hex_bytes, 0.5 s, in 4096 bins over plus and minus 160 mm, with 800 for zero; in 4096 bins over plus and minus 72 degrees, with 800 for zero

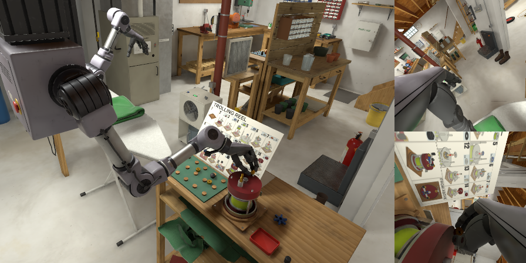R 262 647 812, 54 60 -59, 74 -2 67, 15, tips 15 32 124, 22 62 125, 5 63 125, -11 41 61, -27 38 55. L -309 390 1479, 0 100 0, -73 0 -68, 96, tips 15 12 123, 26 -105 124, 5 -106 125, -16 -106 122, -40 -102 103. Base. Camera 805, 4 51 86, 100 -7 0

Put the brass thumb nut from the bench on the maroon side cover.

7798047527F48167E0FF880081B7F87FA7F27F98007EF7FF7FF80F7DE7FD8177D6800800800800800800000800800800800800800800800800800800800800800800800800800
